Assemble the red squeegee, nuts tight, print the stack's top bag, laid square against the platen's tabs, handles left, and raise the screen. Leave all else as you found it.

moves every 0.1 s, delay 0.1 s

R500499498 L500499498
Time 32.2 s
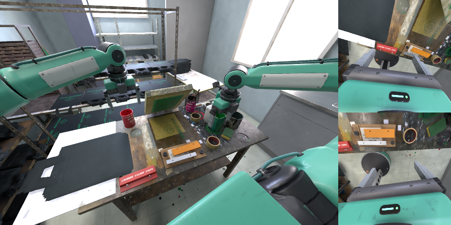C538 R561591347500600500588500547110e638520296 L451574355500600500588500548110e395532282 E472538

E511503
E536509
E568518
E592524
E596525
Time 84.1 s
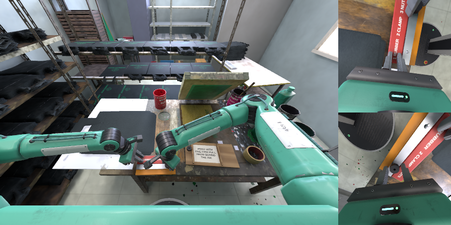C545 R499647301500600500415500553038e585572328 L465649309542591501502500400014e356578283 E500545

R501499500500444500500
R501500500499444500500
R501500500499444500500
R500500500500444500500
R500499500500444501500
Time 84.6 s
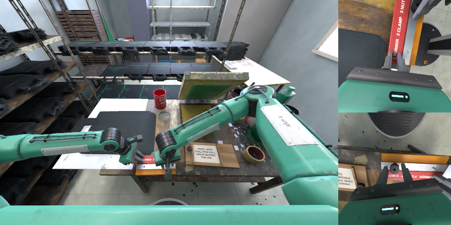C545 R499647301500600500410500457038e582564329 L465649309542591501502500400014e356578283 E500545

R501499499500444500500
R501499500500444500500e493482502
R501500500499444500500
R500500500499448500500
R501500500500467500500
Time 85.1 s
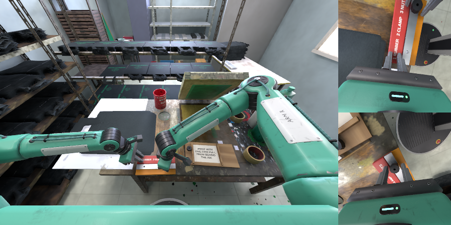C545 R499647301501600500487500401038e579556330 L465649309542591501502500400014e356578283 E500545

R501500500500487500500
hold
R500500499
hold
R500500499500500500462
hold
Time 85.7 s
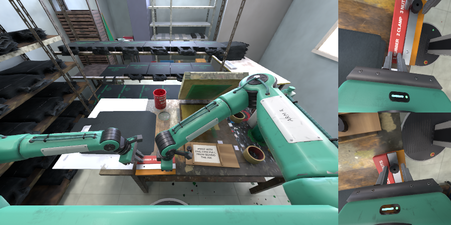C545 R499647301501600500498500400036e578556330 L465649309542591501502500400014e356578283 E500545

hold
hold
R501500500500512500500
R501500500500534500500
R500500500500550500500
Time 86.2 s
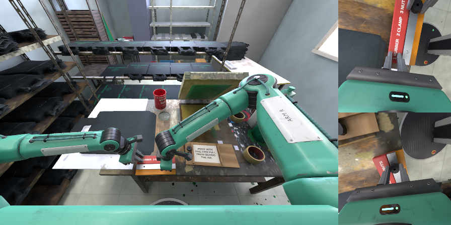C545 R499647301501600499478500403027e579557330 L465649309542591501502500400014e356578283 E500545

R500500500501555500500
R500500500501556500500e507512499
R500500500501556500500
R500500500501556500500
R500500500501556500500
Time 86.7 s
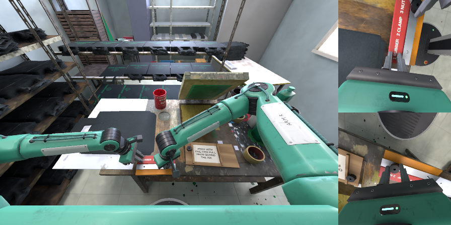C545 R499648301500600499406500466027e583565329 L465649309542591501502500400014e356578283 E500545

R500500500501556500500
R500500500500556500500
R500500499500556500500e505515497
R500499499500556500500
R500499500500556500500
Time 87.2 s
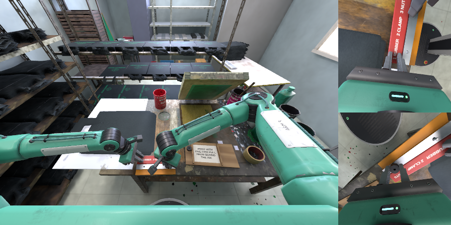C545 R499647301499600500421500562027e586574327 L465649309542591501502500400014e356578283 E500545

R500499500500557500500
R500499500500556500500
R499499499500556500500
R499499499500556500500e502516495
R499499500500556500500
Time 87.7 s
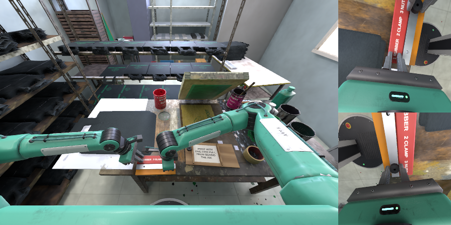C545 R499647301500600500511500599027e588584325 L465649309542591501502500400014e356578283 E500545

R499499500500556500500
R499499500500556500500
R499499500500556500500
R499499500500556500500
R499499500500556500500e500519492
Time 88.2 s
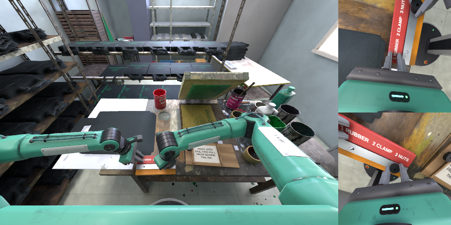C545 R499648301500600500590500544027e590595320 L465649309542591501502500400014e356578283 E500545

R499499500500556500500
R499499499500556500500
R499499499500556500500
R499499499500556500500e498522488
R499499499500556500500
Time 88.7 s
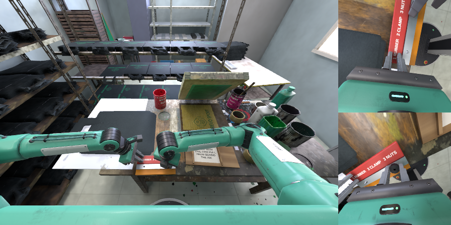C545 R499648301500600500585500447027e590606315 L465649309542591501502500400014e356578283 E500545

R499499499500544500500
R499498499500523500500
hold
hold
R499499499500499500511
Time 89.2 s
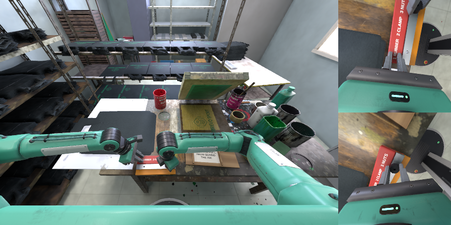C545 R499648301500600500557500418027e589612311 L465649309542591501502500400014e356578283 E500545

hold
hold
hold
R501500500500496500500
R501499500500477500500
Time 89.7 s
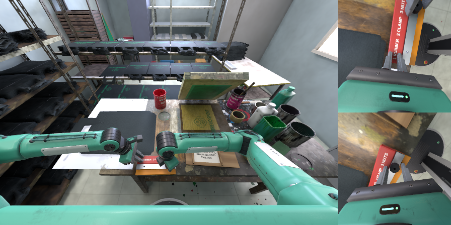C545 R499648301500600500559500419038e589611312 L465649309542591501502500400014e356578283 E500545

R501499500500457500500e502478513
R500500500500446500500
R500500500500445500500
R500500499500445500500
R501499499499444500500
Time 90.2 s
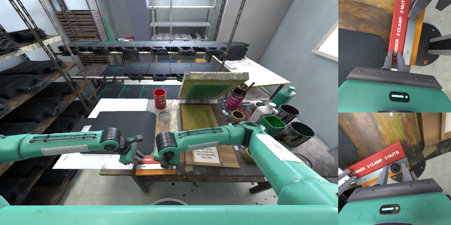C545 R499648301500600501600500495038e589600318 L465649309542591501502500400014e356578283 E500545

R501499500499443500500e500475511
R501499500500444500500
R500500500500444500500
R500500499500444500500
R500500500500444500500
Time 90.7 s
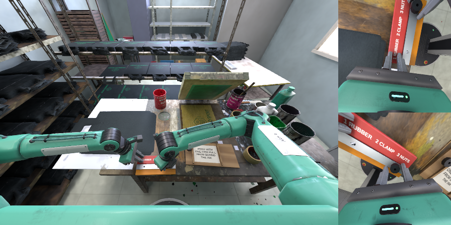C545 R499648301500600501557500582038e589589323 L465649309542591501502500400014e356578283 E500545

R501499500500444500500e498477508
R501499500499444500500
R501499500499444500500
R500500500500444500500
R500500500500444500500
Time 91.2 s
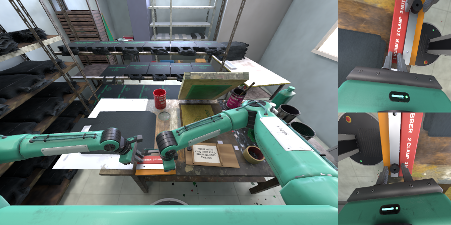C545 R499647301500600500461500592038e587578326 L465649309542591501502500400014e356578283 E500545

R500500499500444500500
R501499499500444500500e495479505
R501499499500444500500
R501500500500444500500
R501500500500444500500
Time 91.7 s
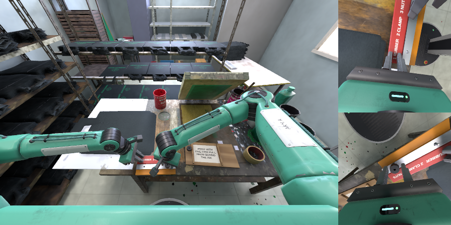C545 R499648301500600500400500506038e584569329 L465649309542591501502500400014e356578283 E500545

R500499500499444500500
R500499500499444500500
R500500500500445501500
R501500499500444500500
R501499500500444500500e493482502
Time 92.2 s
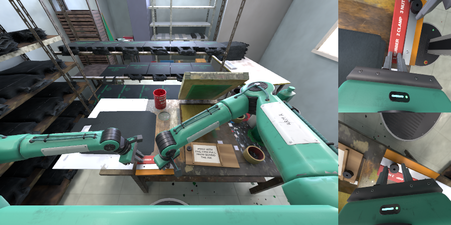C545 R499648301500600500434500425038e581561330 L465649309542591501502500400014e356578283 E500545

R501499500500444500500
R501500500500448500500
R501501500499466500500
hold
R500500499500498500500
